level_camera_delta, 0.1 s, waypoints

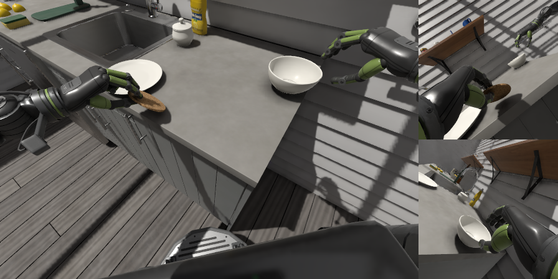R 295 222 380, -31 77 56, -38 -64 67, 46, tips 15 17 124, 21 77 125, 4 78 125, -12 78 122, -27 80 109. L -183 273 333, 62 65 44, -52 76 -39, 3, tips 16 -38 122, 23 -56 125, 6 -55 124, -10 -41 57, -21 -41 52. Camera 343, 0 80 60, 100 0 0

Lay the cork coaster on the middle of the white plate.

R501499500500500500499t500500500i500500500m500500500r500500500 L490479525501500499497t500496499i500504499m500502499r500500500l500499499
